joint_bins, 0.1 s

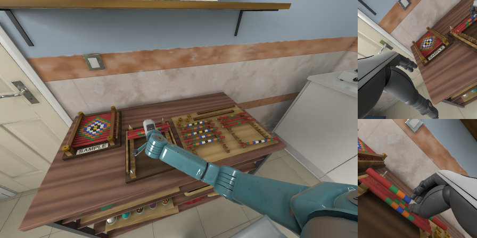R joints 38 5 -45 86 -31 -59 59, 633 -56 890, 55 -4 -84, 83 -5 55, 8, tips 15 36 124, 24 58 125, 6 59 125. L joints 127 93 -94 142 81 -83 50, 367 337 1105, 0 0 -100, -100 0 0, 96, tips 15 12 123, 21 -106 124, 4 -106 125. Torso joints 306. Base. Head -22 41. Camera 147 -31 1370, 70 -28 -65, -37 -93 0

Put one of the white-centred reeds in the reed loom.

127 127 127 124 125 130 131 0 128 129 128 128 128 128 128 128 128 128 129 128 128 128 128 127 255 128 128 128 128 128 128 128 128 128 128 128 128 128 128 128
